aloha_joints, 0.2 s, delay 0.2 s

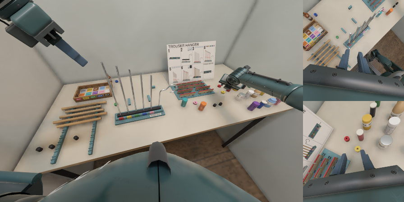R joints 81 47 -96 60 50 -49 -109, 682 -474 874, 59 -37 -72, -60 -80 -8, 40. L joints 99 62 -53 118 107 -102 22, 385 224 1166, 33 -28 -90, -64 -77 0, 24. Torso joints 360. Base. Head 3 46. Camera 110 4 1289, 70 3 -72, 5 -100 0
[1.720, 1.076, -0.927, 2.060, 1.866, -1.786, 0.391, 0.22, 1.410, 0.824, -1.673, 1.048, 0.879, -0.864, -1.894, 0.36, 0.360, 0.000, 0.000, 0.000, 0.049, 0.798]

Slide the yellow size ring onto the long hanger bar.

[1.720, 1.077, -0.926, 2.061, 1.867, -1.786, 0.391, 0.22, 1.334, 0.734, -1.696, 0.831, 0.827, -0.701, -1.979, 0.36, 0.360, 0.000, 0.000, 0.000, 0.052, 0.796]
